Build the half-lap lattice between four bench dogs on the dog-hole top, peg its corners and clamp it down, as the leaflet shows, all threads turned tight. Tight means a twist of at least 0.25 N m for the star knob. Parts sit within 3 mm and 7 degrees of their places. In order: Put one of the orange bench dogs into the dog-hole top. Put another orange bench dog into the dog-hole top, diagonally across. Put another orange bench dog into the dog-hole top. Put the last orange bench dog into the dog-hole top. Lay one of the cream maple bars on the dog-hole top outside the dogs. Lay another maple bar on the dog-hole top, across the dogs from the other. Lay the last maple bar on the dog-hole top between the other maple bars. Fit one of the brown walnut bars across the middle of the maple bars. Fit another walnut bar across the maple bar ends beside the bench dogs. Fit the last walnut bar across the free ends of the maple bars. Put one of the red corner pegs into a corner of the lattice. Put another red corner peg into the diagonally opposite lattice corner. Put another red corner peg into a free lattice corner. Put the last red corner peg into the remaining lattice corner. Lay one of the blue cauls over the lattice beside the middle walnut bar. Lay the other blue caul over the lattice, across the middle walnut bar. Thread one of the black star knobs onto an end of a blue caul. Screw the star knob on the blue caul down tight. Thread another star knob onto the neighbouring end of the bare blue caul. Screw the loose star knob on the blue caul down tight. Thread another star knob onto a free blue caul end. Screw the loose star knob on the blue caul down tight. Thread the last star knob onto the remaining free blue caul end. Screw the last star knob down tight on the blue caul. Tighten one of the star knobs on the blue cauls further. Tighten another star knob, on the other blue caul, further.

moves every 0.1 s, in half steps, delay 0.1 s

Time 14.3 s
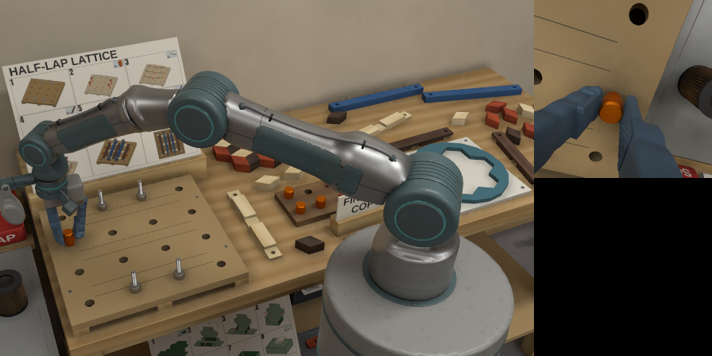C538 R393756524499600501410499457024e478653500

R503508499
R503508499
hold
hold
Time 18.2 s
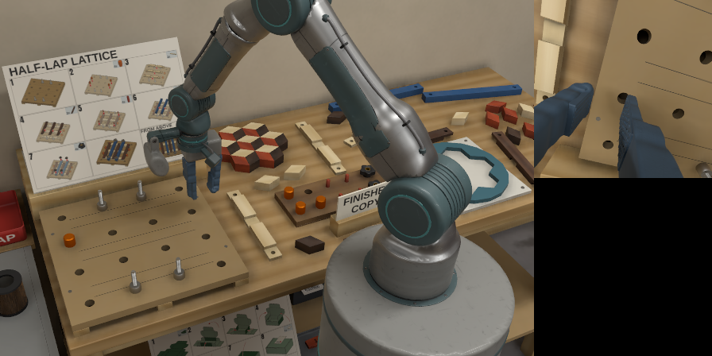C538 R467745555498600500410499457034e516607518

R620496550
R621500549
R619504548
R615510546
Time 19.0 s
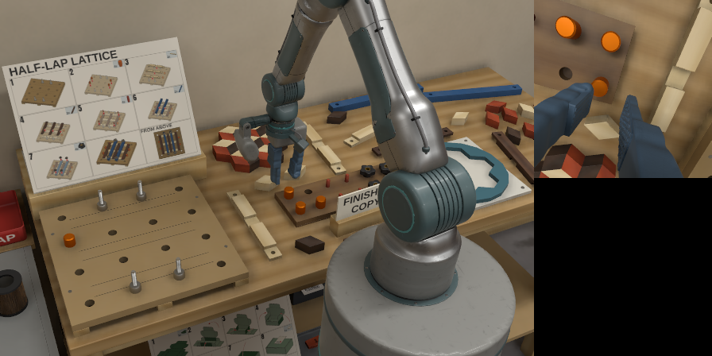C538 R513750575499600500410499457034e539604533

R504514502501500498500
R501504498
hold
hold
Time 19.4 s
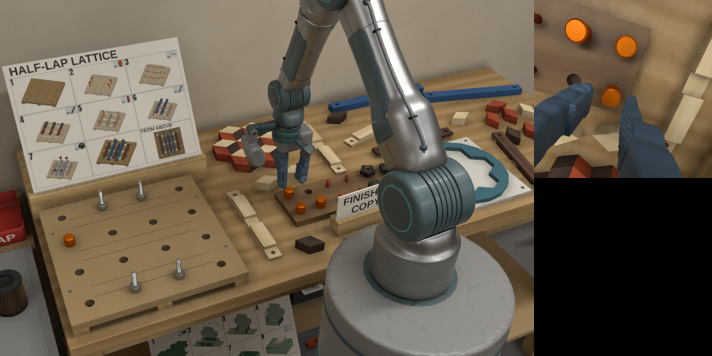C538 R516754576500600500410500457034e539606536

hold
hold
R498498499
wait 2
R501498498
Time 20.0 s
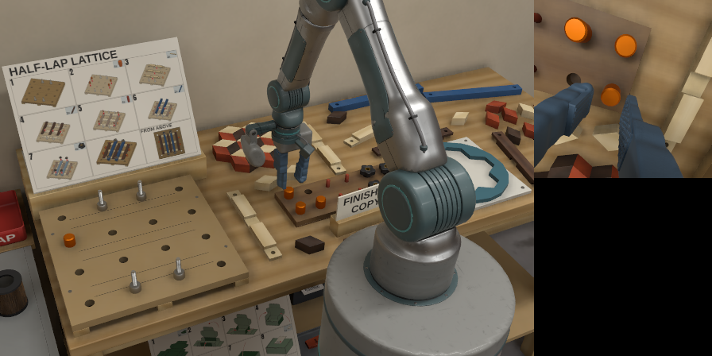C538 R516754576500600500410500457034e538606536

hold
R501500498
R501512498
R501526498
R500534500
R500534500
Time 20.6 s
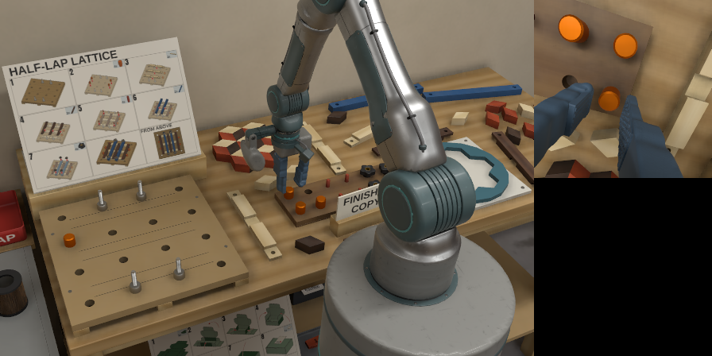C538 R516757576500600500410500457034e537608537

R504526500
R508516502
hold
R503500499
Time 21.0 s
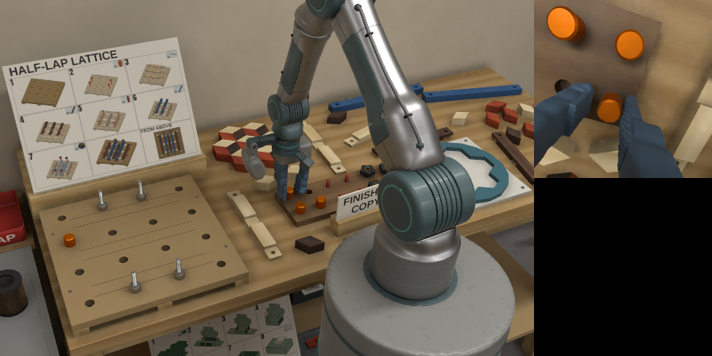C538 R516763577500600500410500457034e536612541

R501498498
R501498498500500500485
hold
hold
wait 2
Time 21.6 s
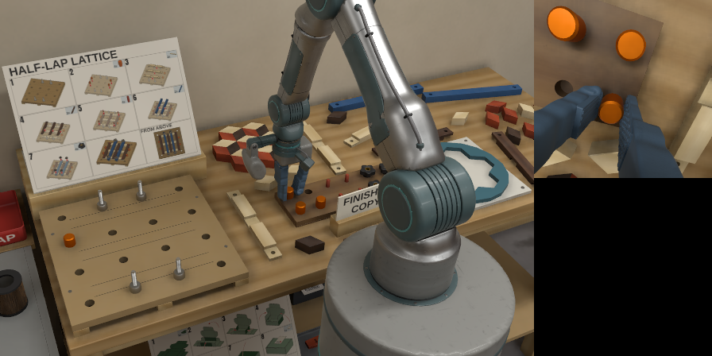C538 R516763577500600500410500457024e536613541

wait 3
R501486498
R501470498
R500450496
R494438490
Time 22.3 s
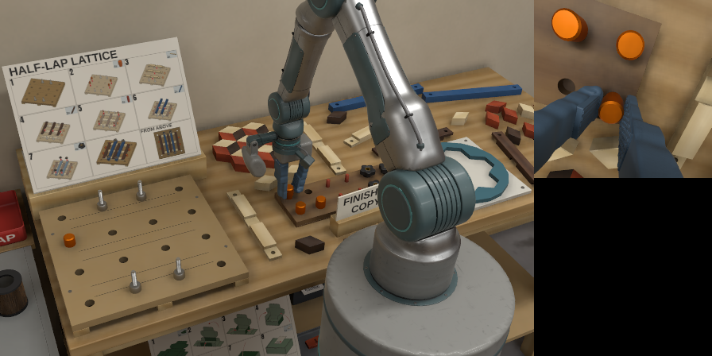C538 R516762577500600500410500457024e537611540

R466436468
R439446442
R417464423
R406480413499498502500
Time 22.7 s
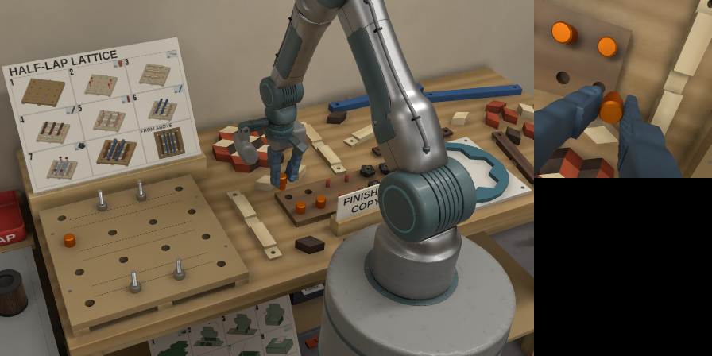C538 R510748571500600500410500457024e536602529

R402490412498498504500
R403496411
R403502411496500503500
R405508412496500505500
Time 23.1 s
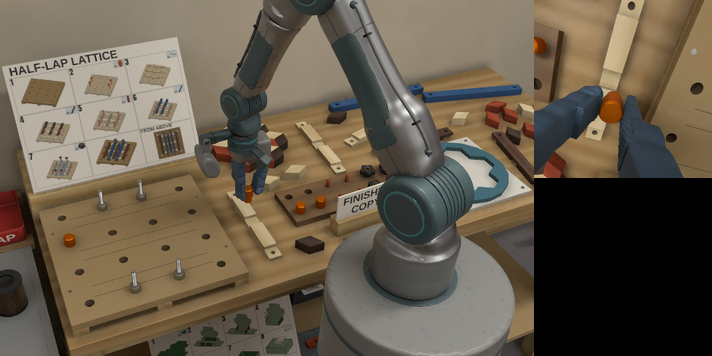C538 R489746552500600500410500457024e525600518

R416518421
R433526437
R460528463
R484526483
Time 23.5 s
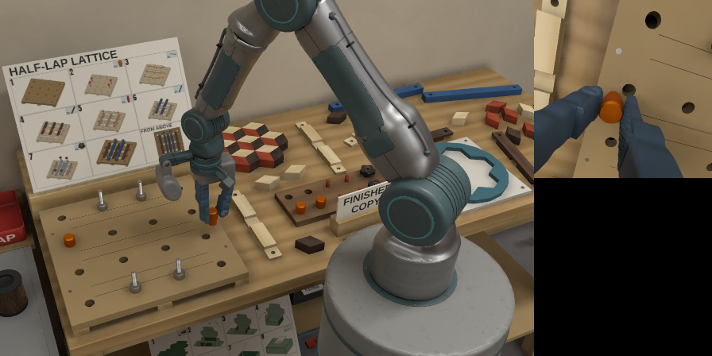C538 R472749537499600499410498456024e514604510

R497514496
R501504498
hold
hold
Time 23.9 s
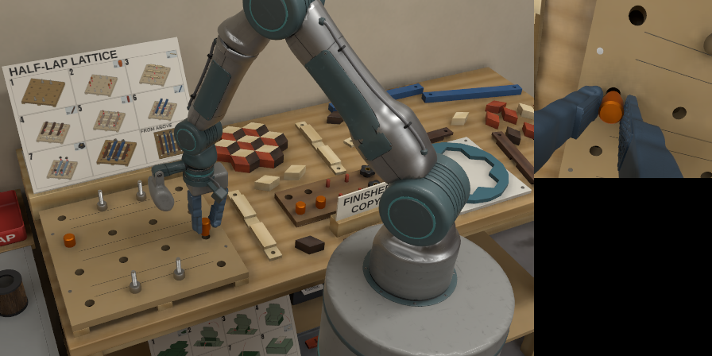C538 R468753534498600498410497457024e511606510

hold
hold
R504496500
hold
hold
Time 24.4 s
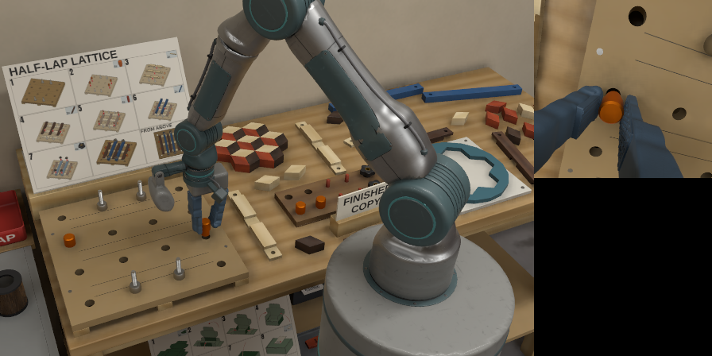C538 R468753533498600498410497457024e511607510

hold
R503498499502500501500
R505502498
R505504498502500501500
R503506499
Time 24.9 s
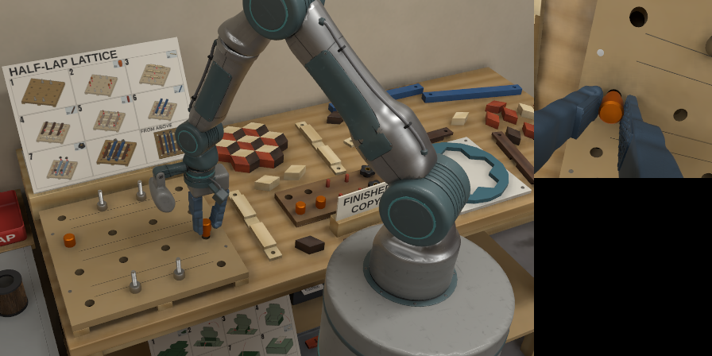C538 R469754533498600499410497457024e511606510

R503506499
R503506499
R503506499
R504508497
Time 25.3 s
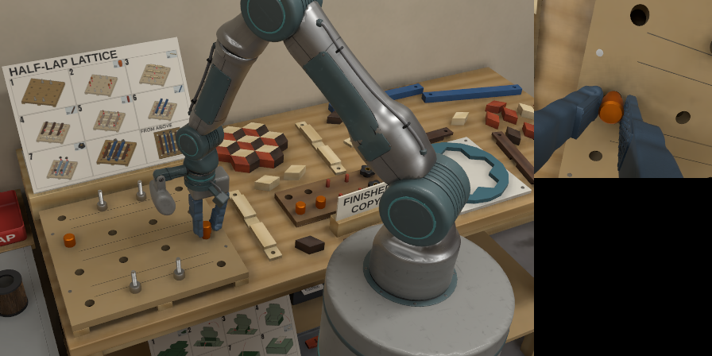C538 R469756533497600500410497457024e510608510

R504510497
R503508499
R503506499
R504506500
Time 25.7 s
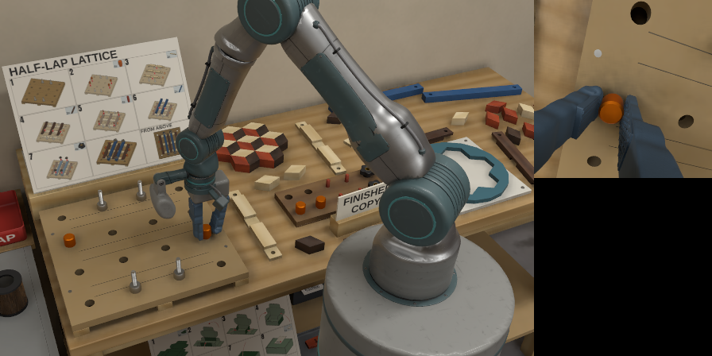C538 R469758533497600500410497457024e509609511

R504504500
hold
hold
hold
R503498499500502500510
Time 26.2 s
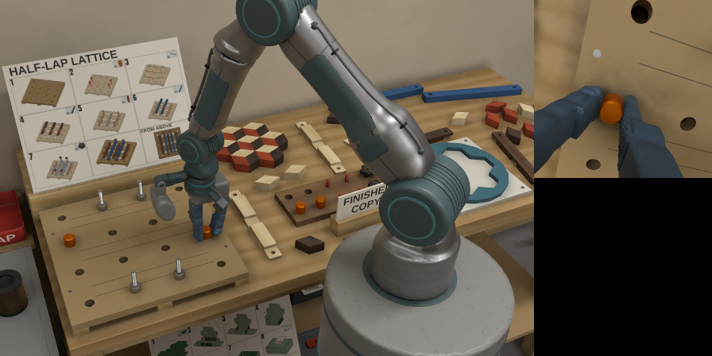C538 R469759533497600500410497456024e508610511

hold
hold
hold
hold
R501496498
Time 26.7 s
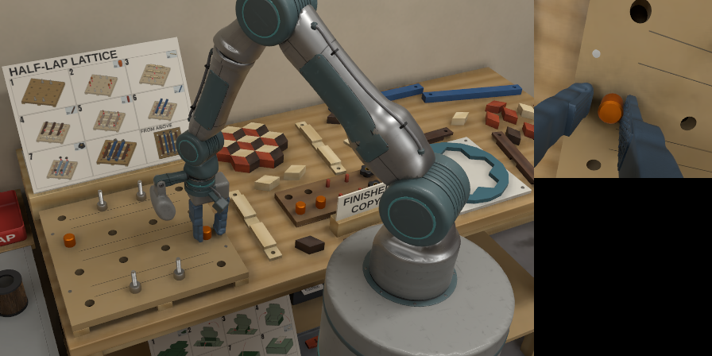C538 R469759533497600499410497457034e508610511

R499496497
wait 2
R503498499
hold
R503492499
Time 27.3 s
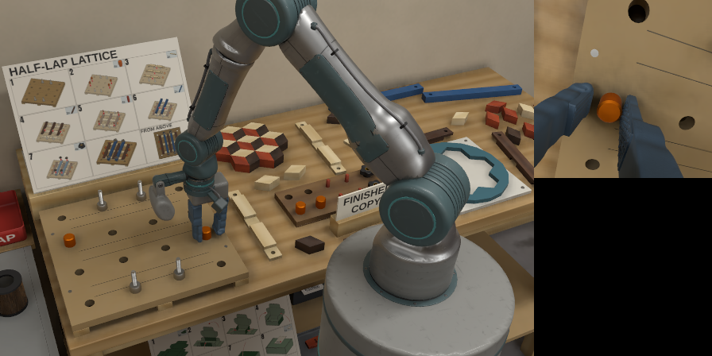C538 R468759533497600499410497457034e508610511

R503480499
R504464500
R506448501
R527444513500502500500
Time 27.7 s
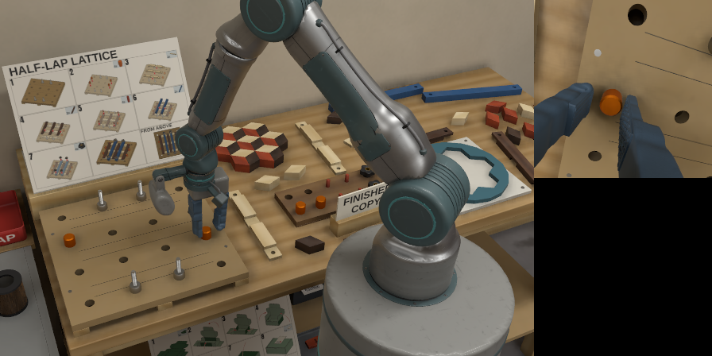C538 R468754533497600500410497457034e510608510

R561450531501504498500
R591464547501508498500
R607478556501510498500
R611490560499510497500
